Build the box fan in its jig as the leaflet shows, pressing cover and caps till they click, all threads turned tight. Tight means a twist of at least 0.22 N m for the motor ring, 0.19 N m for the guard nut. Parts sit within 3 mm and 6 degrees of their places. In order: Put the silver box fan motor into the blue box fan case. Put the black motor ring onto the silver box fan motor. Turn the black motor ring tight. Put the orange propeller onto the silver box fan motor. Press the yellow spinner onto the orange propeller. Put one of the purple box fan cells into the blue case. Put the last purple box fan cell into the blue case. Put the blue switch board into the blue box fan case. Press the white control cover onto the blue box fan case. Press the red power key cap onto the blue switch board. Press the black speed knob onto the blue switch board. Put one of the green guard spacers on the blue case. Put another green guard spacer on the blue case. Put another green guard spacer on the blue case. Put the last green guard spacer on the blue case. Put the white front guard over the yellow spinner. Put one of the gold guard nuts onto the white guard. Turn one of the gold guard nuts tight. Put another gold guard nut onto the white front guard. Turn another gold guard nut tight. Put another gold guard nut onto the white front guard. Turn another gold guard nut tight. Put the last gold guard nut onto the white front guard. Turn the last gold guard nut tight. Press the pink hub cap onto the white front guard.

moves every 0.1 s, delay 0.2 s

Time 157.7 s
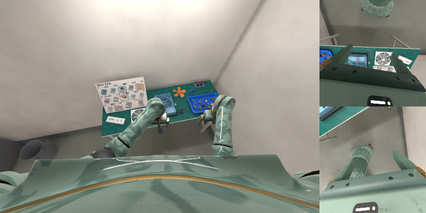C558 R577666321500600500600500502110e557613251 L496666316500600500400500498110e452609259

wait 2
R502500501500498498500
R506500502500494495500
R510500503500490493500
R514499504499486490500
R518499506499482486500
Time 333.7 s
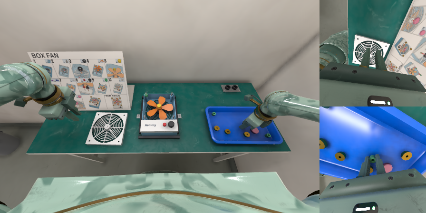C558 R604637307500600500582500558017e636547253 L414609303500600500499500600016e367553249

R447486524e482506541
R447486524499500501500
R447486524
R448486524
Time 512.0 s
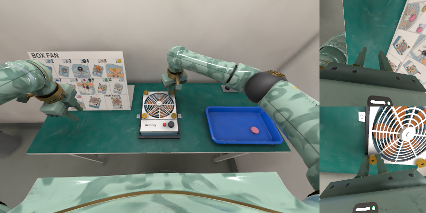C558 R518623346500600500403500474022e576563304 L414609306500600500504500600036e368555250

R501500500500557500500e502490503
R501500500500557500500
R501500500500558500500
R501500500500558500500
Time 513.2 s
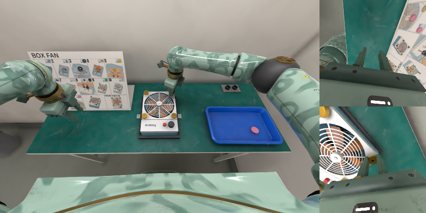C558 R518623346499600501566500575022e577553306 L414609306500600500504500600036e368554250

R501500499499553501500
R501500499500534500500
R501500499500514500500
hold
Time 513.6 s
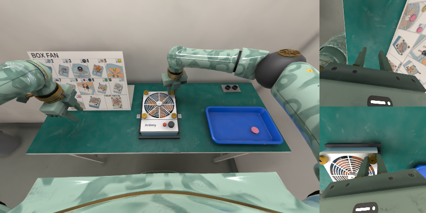C558 R518623346500600500600500508022e577549307 L414609306500600500504500600036e368554250

hold
R501500500500502500527
hold
hold
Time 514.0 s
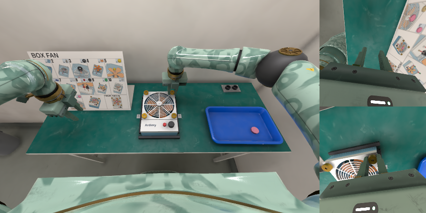C558 R518623346500600500600500503028e577549307 L414609306500600500504500600036e368554250

hold
hold
hold
R500497499
R500492499
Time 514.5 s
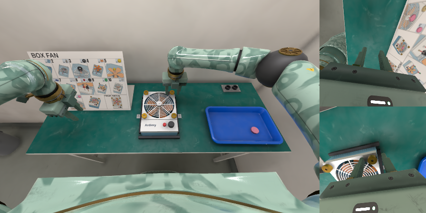C558 R518623346500600500600500501050e576549307 L414609306500600500504500600036e368554250

R504486498
R511482495
R524485489
R541495482
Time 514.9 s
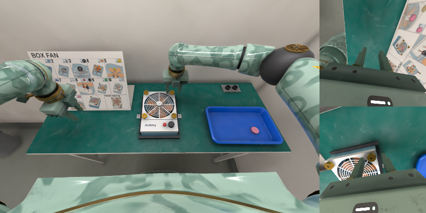C558 R520618345500600501600500501050e580546307 L414609306500600500504500600036e368554250

R551502477
R555506475499500500500
R555507475
R555508474
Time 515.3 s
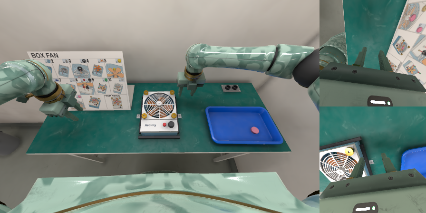C558 R540617336499600501600501501050e600544299 L414609306500600500504500600036e368554250

R555508475
R556508475
R555507475
R554507475
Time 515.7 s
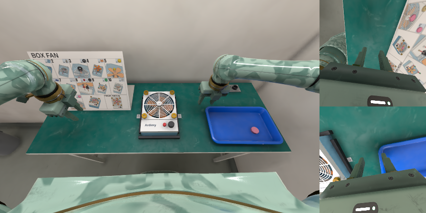C558 R564621326499600501600501501050e620545283 L414609306500600500504500600036e368554250

R555507475
R554507476
R554507476
R555507475
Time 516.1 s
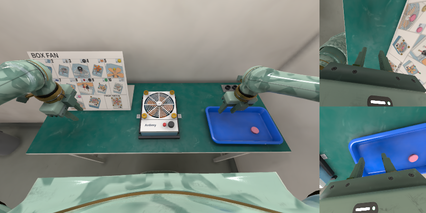C558 R588624315499600501600501501050e633544264 L414609306500600500504500600036e368554250

R554507475
R553506476
R545506480
R535506484
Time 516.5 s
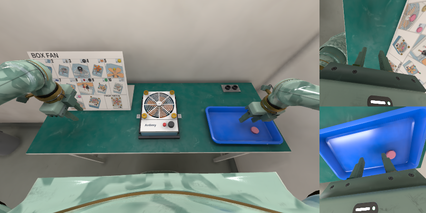C558 R611627305499600500600501501050e639541245 L414609306500600500504500600036e368554250

R523507490
R510510495
R503510499
R500505500
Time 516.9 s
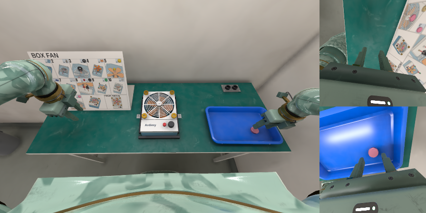C558 R622630300499600500600501501050e639540239 L414609306500600500504500600036e368554250

hold
hold
hold
hold
hold
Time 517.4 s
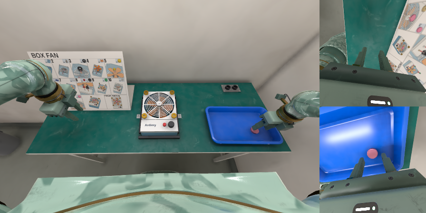C558 R622632300500600500600500501050e639540240 L414609306500600500504500600036e368554250

R500509501
R499518501
R500520501
R500516500
R500508499500500499500
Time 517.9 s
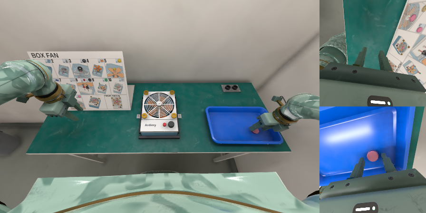C558 R622638300500600500600500501050e639542243 L414609306500600500504500600036e368554250

hold
hold
R500500500
hold
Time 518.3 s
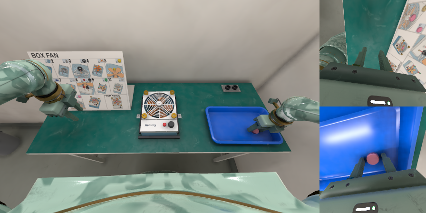C558 R622640300500600500600500501050e639543244 L414609306500600500504500600036e368554250

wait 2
R500499500500500500460
R500499500500500500460
R500499500500500500460
R500500499500500500490
R494497501500500500490
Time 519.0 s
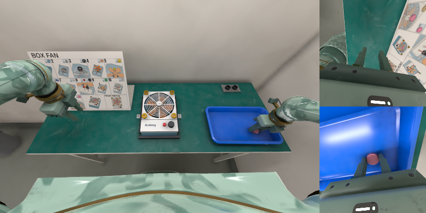C558 R622640300500600500600500501034e639543244 L414609306500600500504500600036e368554250

R482492504500500500490
R465488508
R451487511e495502522
R442486514e492503531
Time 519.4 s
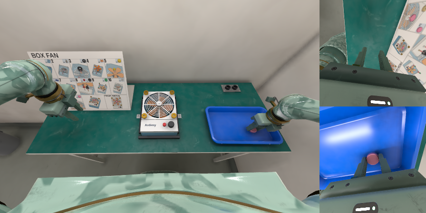C558 R614637302501600500600499501034e638543246 L414609306500600500504500600036e368554250

R440487515e489505536
R439488513e485506540
R439487514500500501500
R439487514
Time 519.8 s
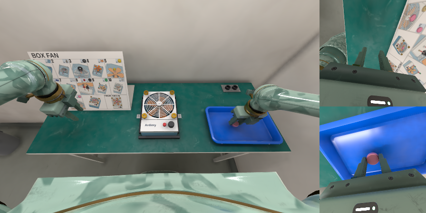C558 R588632308501600500600499501034e633545262 L414609306500600500504500600036e368554250

R439487514
R439487514
R439487514
R439487514
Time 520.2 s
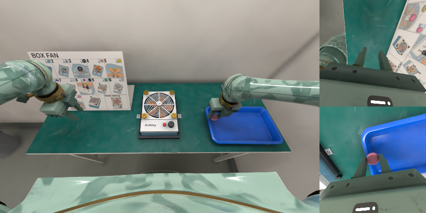C558 R562626314500600500600500501034e621547282 L414609306500600500504500600036e368554250

R440487514
R440487513
R440487513
R440487514
